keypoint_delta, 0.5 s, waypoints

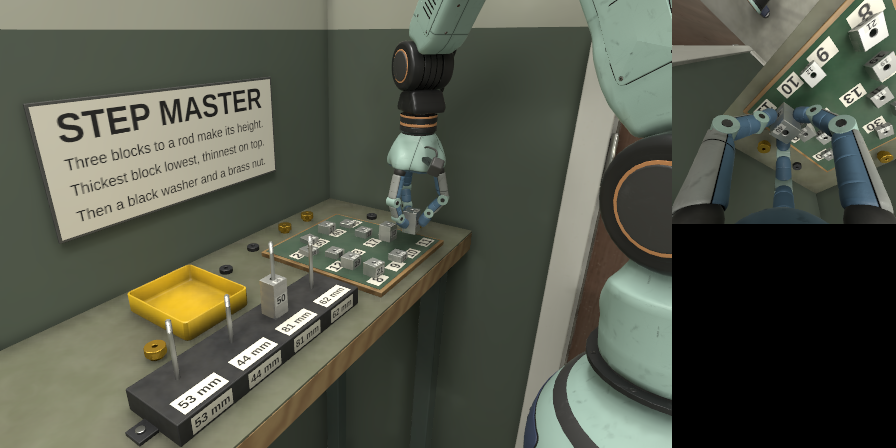R 131 299 753, 0 100 0, -94 0 35, 23, tips 0 -17 146, 18 10 146, -18 10 146. Base. Camera 354, 0 38 92, 100 1 0

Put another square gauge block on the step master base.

R420450419485500505515500494t500508496i489494494m511496495 B500500500
